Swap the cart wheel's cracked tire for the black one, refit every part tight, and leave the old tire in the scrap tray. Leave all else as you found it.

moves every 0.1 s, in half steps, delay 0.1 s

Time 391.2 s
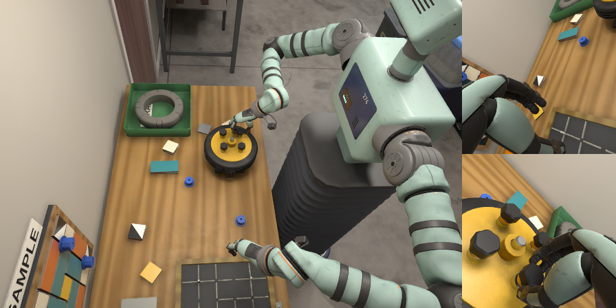C556 R533722427500600501400500499030t514518604i521562606m505560605e563682500 L531699303501600500586499449047t513491605i520431606m506431605e618643268

R501496504498390500500
R502496502498388500500i499500500e498408549
R502496500498394498500i499499500
R502496500497400497500t499500500
R500496500497406497500e461416483
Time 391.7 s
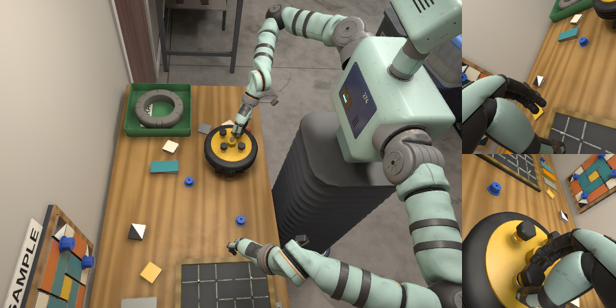C556 R533723427500600502450502414032t513517604i520562606m505561605e563659515 L531698304500600500586499449047t513491605i520431606m506431605e618643268

R495494503498414500500
R496494501500416500500e475496472
R500494500498408500500
R504496499498396498500
R504496499498390498500
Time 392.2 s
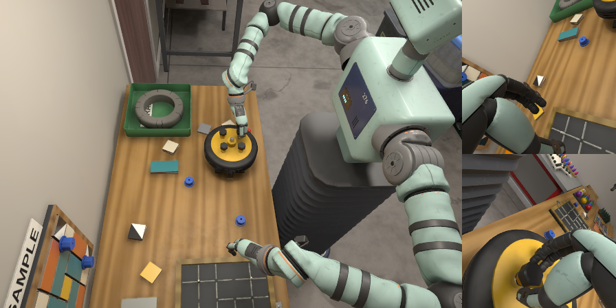C556 R532722427500600501534501406031t513517604i520562606m505561605e555651509 L531698304500600500586499449047t513491605i520431606m506431605e618643268

R502496498498390500500
R502498498500390500500e456502417
R502498500502390500500
R502496500502392500500
R504496501502392502500t500502500i500496500m501498500
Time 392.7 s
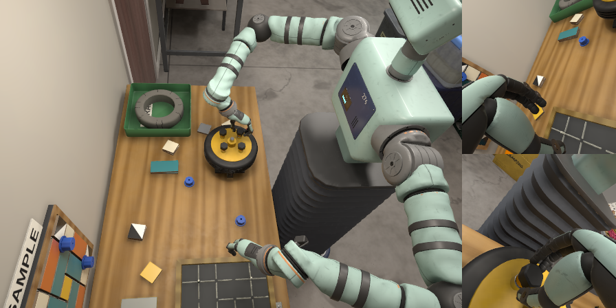C556 R532722426501600499599499483031t513517604i520562606m505561605e544654489 L531699304501600500586499449047t513491605i520431606m506431605e618643268

R503498503502390502500t500505500i500494500m501495500
R503498503502396502500i500493499m500495500
R502498502502434502500t500504500i500498499m500495500
Rt500499500m500495500
Rt500501500i500497500m500499500
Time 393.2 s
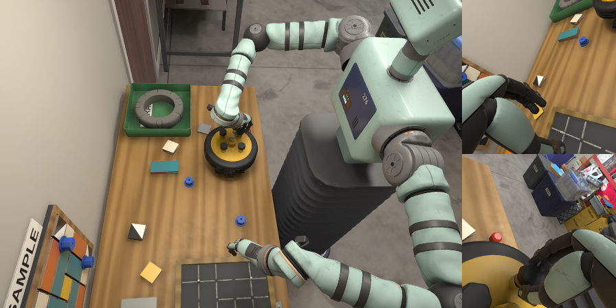C556 R533722426500600499580500560024t513521605i520558606m505556606e540653473 L531698304500600500586499449047t513491605i520431606m506431605e618643268

R501498504502500500500t500507498i499494499m500497498
Rt501513497i499492498m500495497
Rt501514496i499492498m500494497
R500498502500506502500
R499498504500542502500
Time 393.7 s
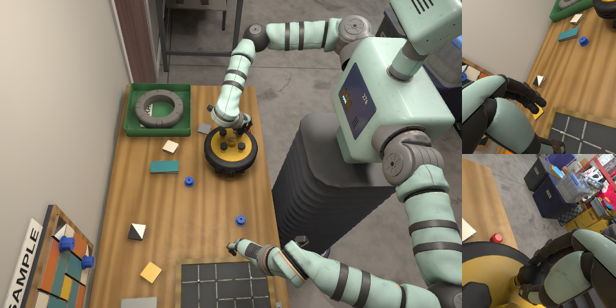C556 R533722426500600500580500560021t513522604i520557605m505556605e540653473 L531699304501600500586499449047t513491605i520431606m506431605e618643268

R499498504500586500500
R499498504500606500500t502512497e513500556
R501498504500610500500
R501498504500610500500
R501498504500610502500
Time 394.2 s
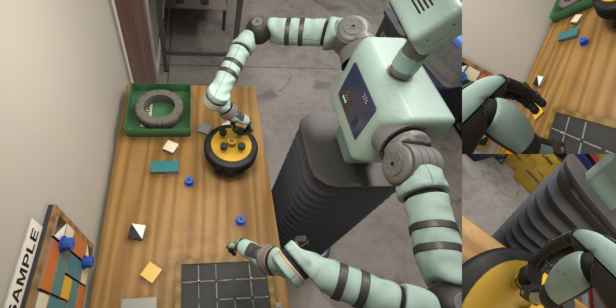C556 R532722426500600501598500480021t511522604i520557606m506556605e542654484 L531698304501600500586499449047t513491605i520431606m506431605e618643268

R501498504500610502500
R501498504498612500500e542490581
R501498504498612500500t504512497
R501498504500610502500
R501498504500600502500
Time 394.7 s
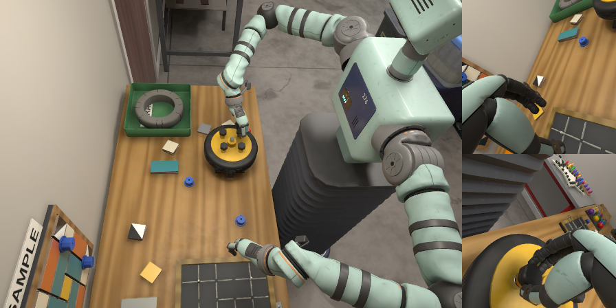C556 R532722427500600501531501405021t512522604i520557606m506556605e553652506 L531698304500600500586499449047t513491605i520431606m506431605e618643268

R503498505498588500500
R505498503498582500500e529520529
R508498502498588500500e547578530
R505498503500598502500e546598516
R505498503499606504500
